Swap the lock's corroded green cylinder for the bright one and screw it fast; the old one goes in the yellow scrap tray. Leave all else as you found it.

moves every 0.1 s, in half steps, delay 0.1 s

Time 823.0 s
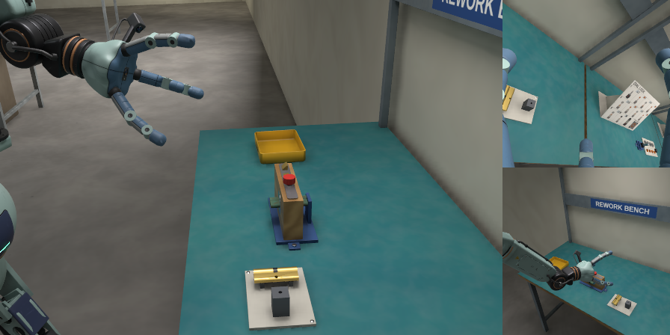C526 R471554423593528475485469406142t500418647i571541647m429541647e358470453

hold
B504503500
B513509500
B525517500
B536524499
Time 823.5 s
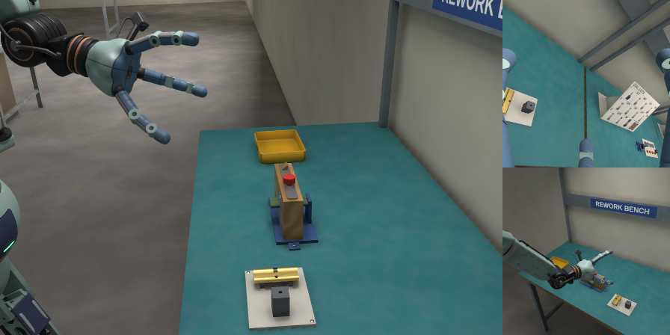C526 R474554424593528475484469406142t500418647i571541647m429541647e361470453

B541528499
B540528500
B535524500
B525517500
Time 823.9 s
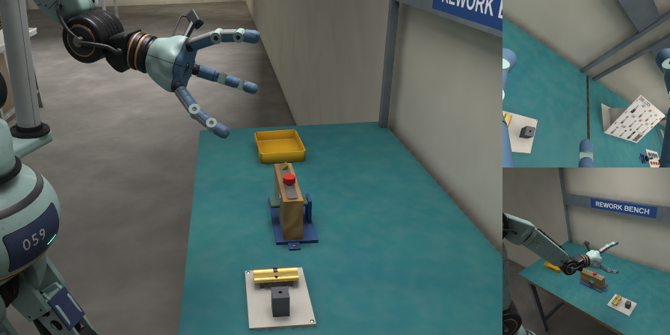C526 R496554430593528475484468406142t500418647i571541647m429541647e380470459

B512508500
hold
hold
hold
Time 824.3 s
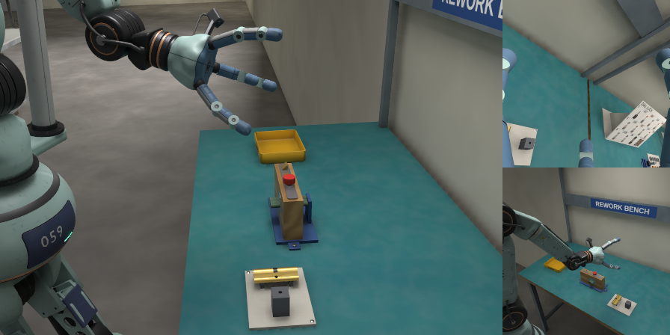C526 R501554431593528475484469406142t500418647i571541647m429541647e388470461

hold
hold
hold
hold
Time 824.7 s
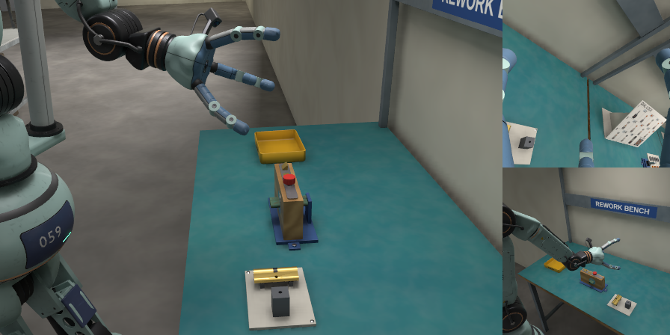C526 R501554431593528475484469406142t500418647i571541647m429541647e388470461

R507504502504500502500t500508500i493496500m507496500
R515510506511500504500t500512500i490494500m510494500
R523516510516502508500t500511500i490495500m510495500
R528520514521502511500t500508499i491495499m509495499
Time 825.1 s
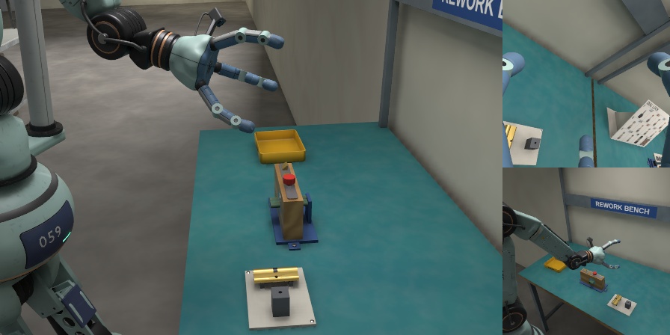C526 R503556432592532476485473405128t500428647i562536647m438536647e389471461

R535522519527502512500t500506500i491495500m509495500
R537526522531504514500t500505500i491494500m509494500
R537526525531506517500t500506500i490494500m510494500
R535526526530506520500t500507500i490494500m510494500
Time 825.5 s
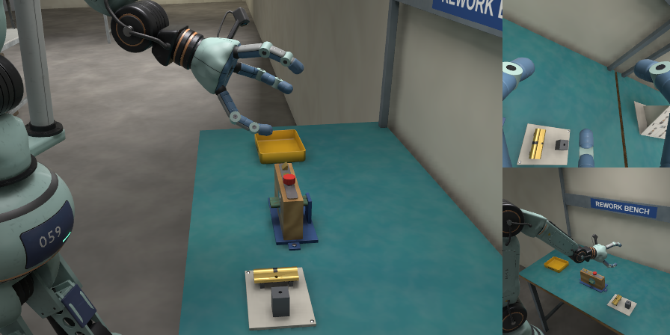C526 R510561437587545482484492402106t500436647i551530647m449530647e394472460

R532526528530508520500t500508500i490494500m510494500
R529526528530510520500t500508500i490494500m510494500
R527524529529510518500t500508500i490494500m510494500
R526522531527510519500t500508500i496498500m504498500
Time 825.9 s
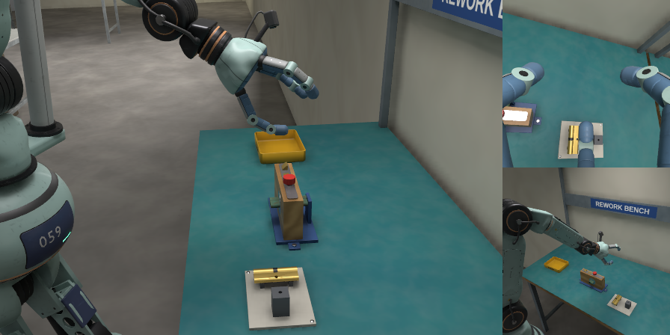C526 R517567443579561488477511403080t500446647i539522647m461522647e400474460

R521522531526512521500t500508500i495497500m505498500
R520520533526514521500t500512500
R516518533524516522500t500505499i492496498m508495498
R513516533523516523500t500520495i474485490m526484490
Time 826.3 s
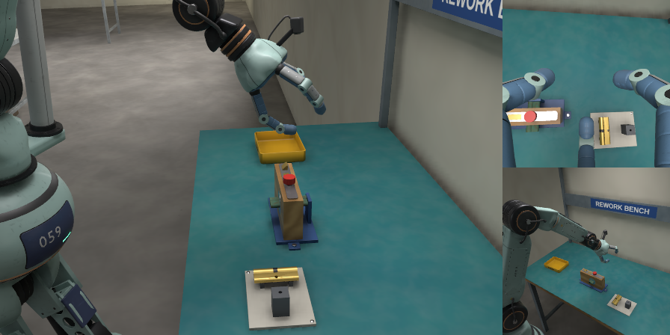C526 R521572450567574494464525410064t500458647i533519647m466520647e407476460

R511516534521518524500t500506499i493496498m507496498
R508514534521518524500t500499501i508505502m492505502
R506512534518520524500
R503510533517520525500
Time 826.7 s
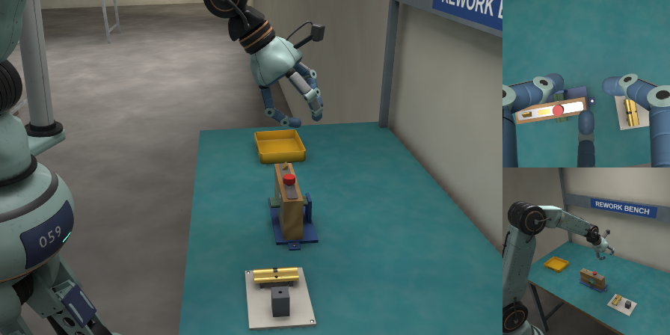C526 R523576457552585498448531421049t500464646i527516645m473516645e413479461

R500508533515522523500
R498506534514522525500
R496504534512522526500
R493502533509524526500
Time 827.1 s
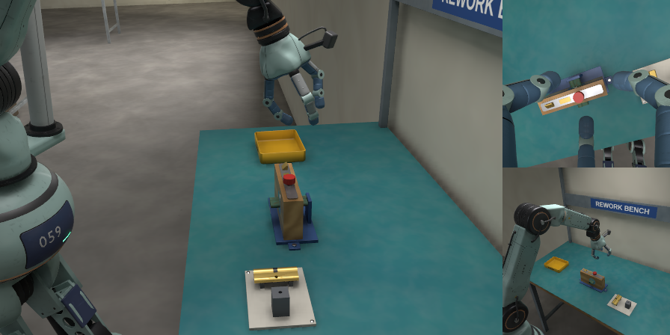C526 R522578464535594501430527434060t500462646i533519646m467519646e420483463

R492500532508524524500
R489498531507524525500
R486496531505524526500
R487494530503524523500
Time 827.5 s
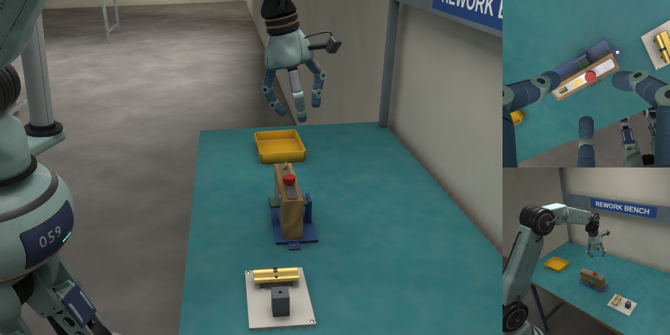C526 R519578471517598501415516450060t500462646i533519646m467519646e426487466

R488494524500520520500
R487494520501518517500
R491494514500514513500
R493498510500508510500
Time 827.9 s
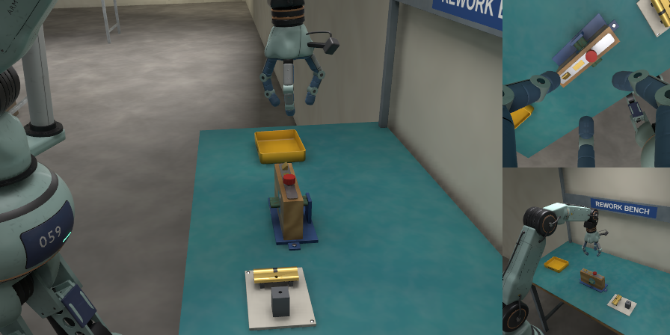C526 R516576476503600500407503464060t500462646i533519646m467519646e430490468

hold
hold
R500498500
hold
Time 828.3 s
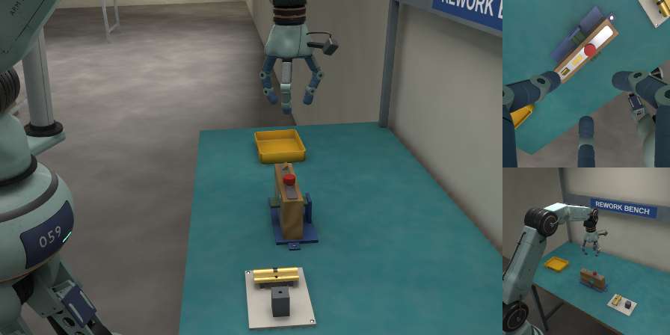C526 R516576477500600500406500466060t500462646i533519646m467519646e432492469

R500500500
R500512500e500510500
R498526501e500530500
R496540501e497550500
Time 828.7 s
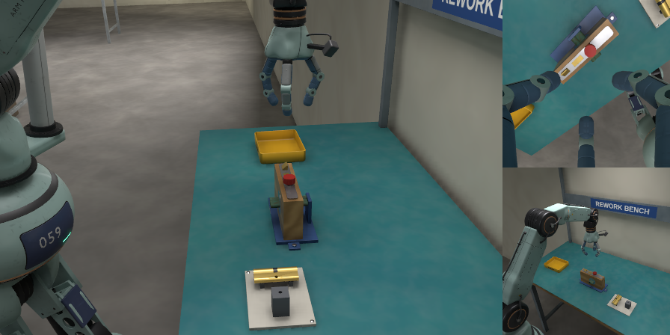C526 R516578477500600500406500466060t500462646i533519646m467519646e432492469

R496546501500500500500e497558500
R500550500e500556500
R504546499e500550500
R504540499e500546500
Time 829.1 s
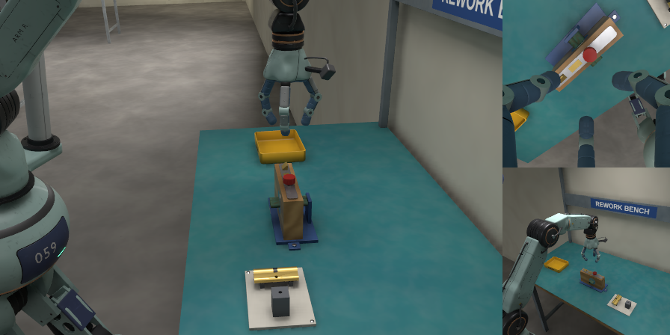C526 R515590478500600500406500466060t500462646i533519646m467519646e431506469

R500536500e497544500
R500538500e497542500
R502538499e500542500
R502536499e500540500
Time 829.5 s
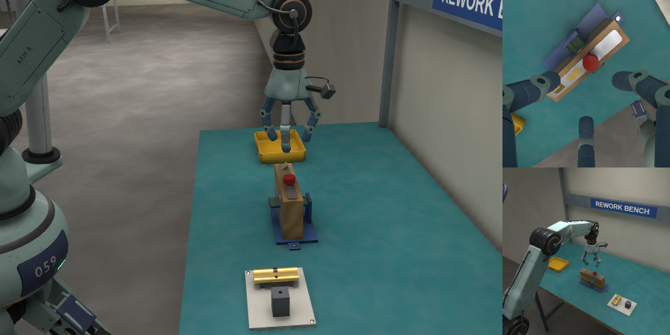C526 R515597478500600500406500466060t500462646i533519646m467519646e431514469

R500538500e500540500
R500534500e497538500
R500524500e497534500
hold
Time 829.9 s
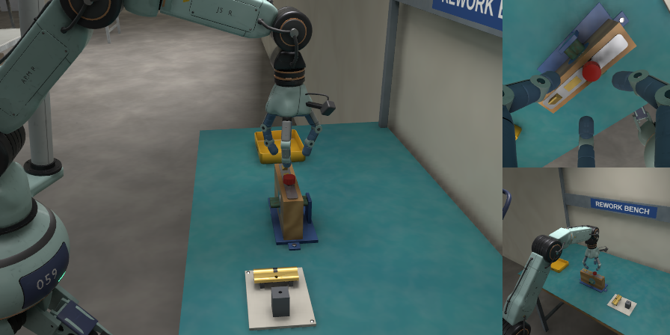C526 R516605477500600500406500466060t500462646i533519646m467519646e431523469

hold
hold
hold
hold
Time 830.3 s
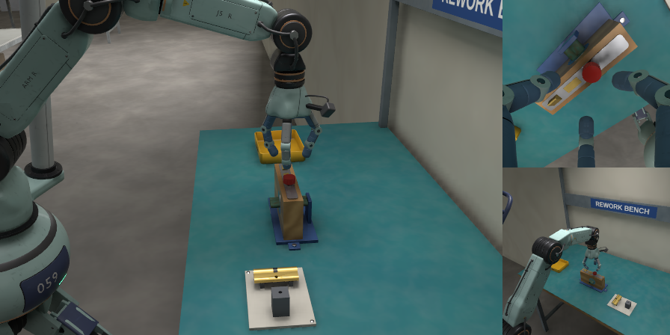C526 R516605477500600500406500466060t500462646i533519646m467519646e431525469

R502516496
R501532492499500498500
R501540489
R500540490
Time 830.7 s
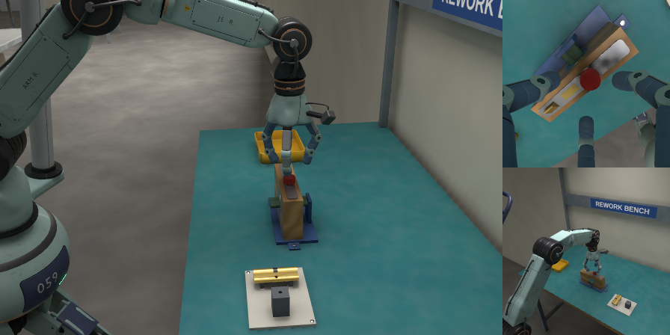C526 R516610476500600500406500466060t500462646i533519646m467519646e432525468

R501536494
R500526497
R499514498
hold
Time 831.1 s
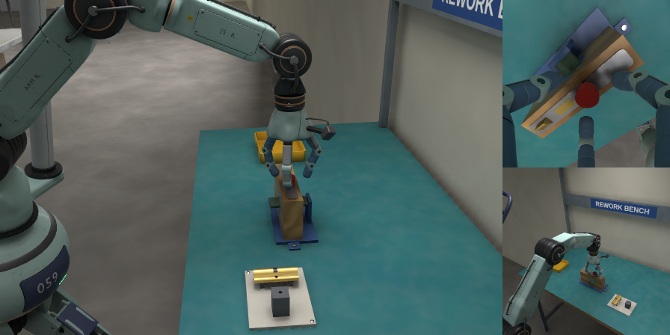C526 R516616475500600500406500466060t500462646i533519646m467519646e433527468

R500500500
hold
Rt500505500i496497500m505497500
Rt500511500i490494500m510494500
Rt500511500m510494500
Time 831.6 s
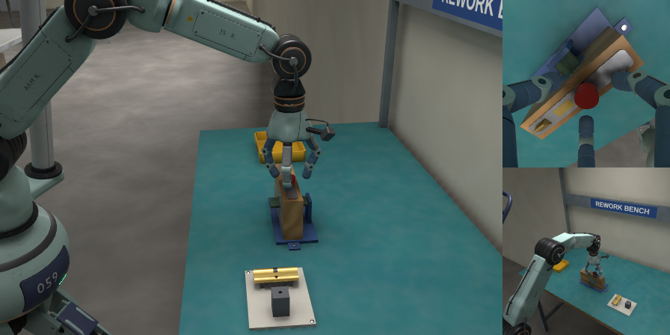C526 R516617475500600500406500466055t500465646i531518646m469518646e433527468

Rt500511500i490494500m510494500
Rt500511500i490494500m510494500
Rt500503499i496498499m504498499
Rt500511495i486492493m514492493
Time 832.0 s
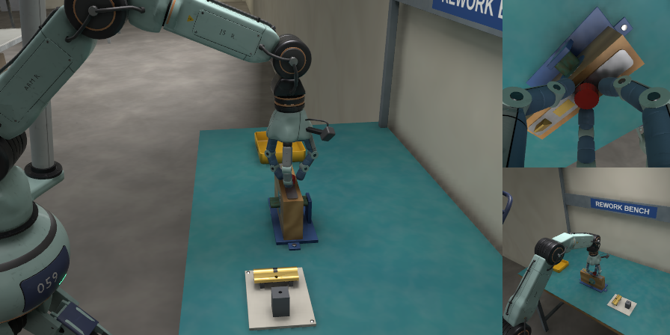C526 R516617475500600500406500466026t500479646i519511646m481511647e433527468

Rt500519490i476486485m524486484
Rt500523488i471483480m530483479
Rt500516492i479488486m524487485
R500498500500498500500t500514493i481489488m521488487
R500498500500478500500t500515493i480489488m522487487
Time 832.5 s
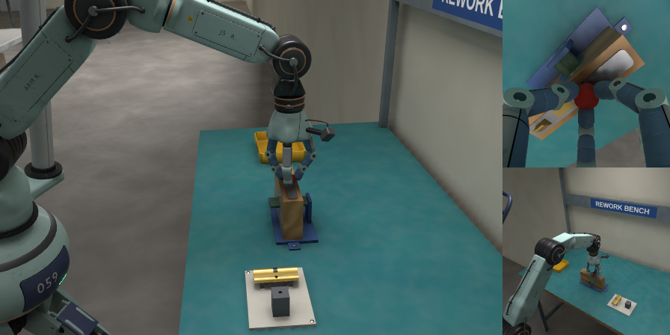C526 R516617475500600500406500466019t500483644i515509644m484509645e433527468

R500498500500456500500m523487486
R501500502500446500500t500516492i480487487
R501500502500446500500t500519490i479484485m528488482
R500498500500452500500t500521488i478481482m532488479
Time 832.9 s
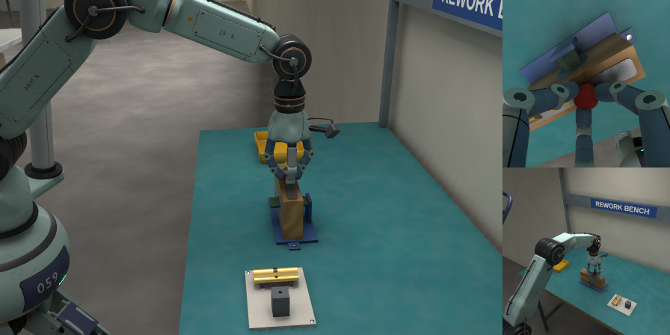C526 R516617475500600500418500442020t500483645i513512644m482507645e433527468

R500498500500460500500i478478481m533490478
R498498501500468500500i480476482m534492479
R498498501500478500500i481475482m536493478
R498498501500484500500
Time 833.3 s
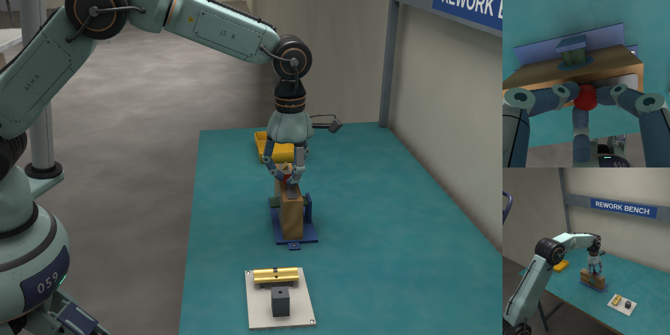C526 R516617475500600500441501419020t500483645i510514644m481504645e433527468

R498498501500488500500i482474482m536495479
R498498501500490500500
R500498500500490500500t499521488i482473481m536495478
hold
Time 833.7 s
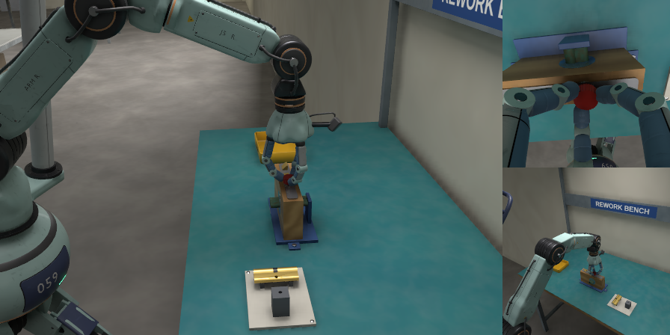C526 R516617475500600500447501415019t500483645i512513644m482505645e433527468

hold
Rt499521488i476477480m531491480
R505500496499500498500
Rt499521488i471483479m525484482
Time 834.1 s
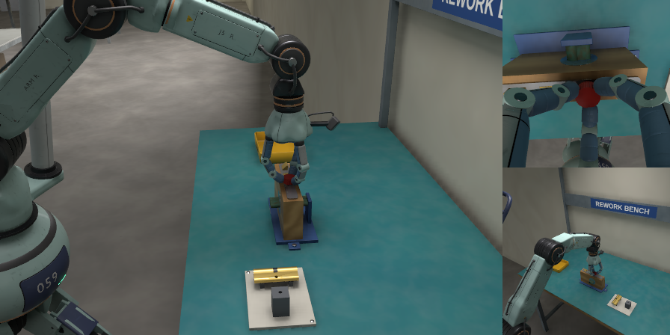C526 R515617476500600500450500414020t500483645i519505645m490514644e433526468

Ri469485479m522482483
Rt500516491i476489485m516486488
Rt500506497i491496496m506495496
Rt500499500i501500500m500501500
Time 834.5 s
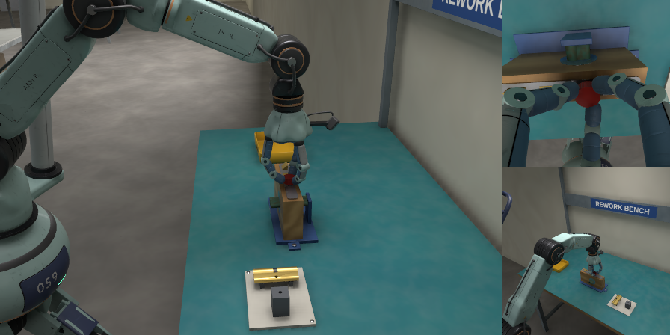C526 R515617476500600500450500414020t500483645i519505645m491514644e433526468

Rt500497500i503501500m499502500
R503500498t500497500i505501500m499502499
Ri503501500
Rt500499500
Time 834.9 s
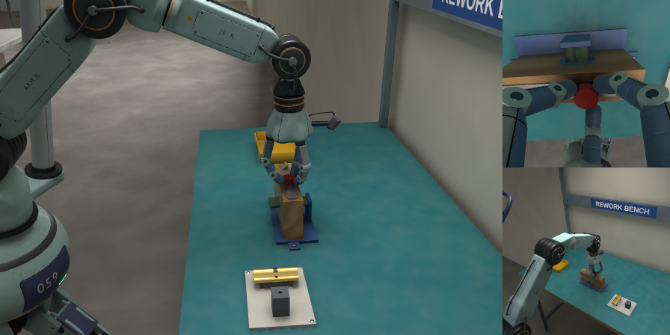C526 R516617475501600500450500414027t500479645i522506645m487517645e433527468

hold
R500500500500506500500
R500500500500538500500
R500500500501574502500
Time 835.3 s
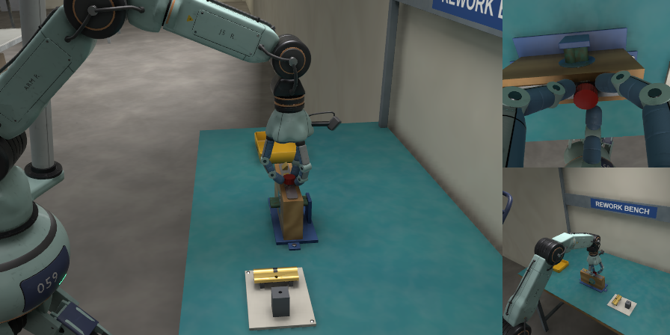C526 R516617475501600500445500416028t500479645i523506645m487517644e433527468

R500500500501592502500
R500500500500588500500
R500500500500554500500
R500500500500520500500m500499500
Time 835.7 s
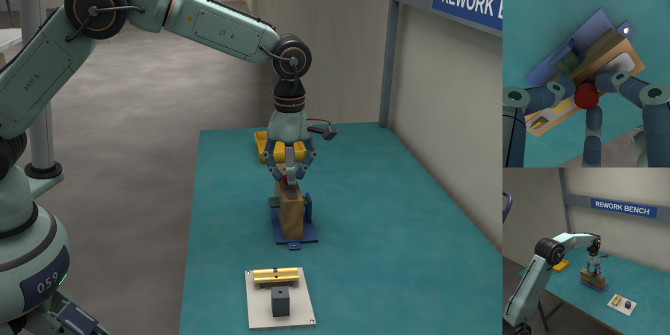C526 R516617475500600500406500466028t500479645i523506645m488518644e433527468

hold
hold
Rt500495500i503503500m493501501
Rt500493501i503506501m489501502
Rt500494501i503507501m488499502
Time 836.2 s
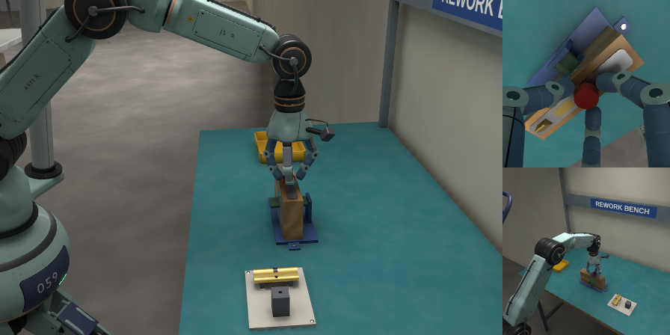C526 R516617475500600500406500467033t500476645i524507645m484517645e433527468

Rt500496501m493498501
Ri501503501
Ri500502501m498499501
hold
Ri500501500
hold
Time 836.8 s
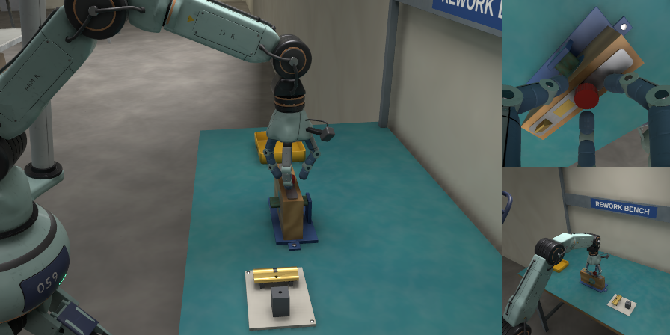C526 R516617475500600500406500467044t500471646i526515647m474515647e433527468

Rt500505501i495497500m505497500
Ri496498500m504497500
Rt500505499i493496498m507496498
Rt500505500i496498500m504497500
Rt500505500i496498500m504498500
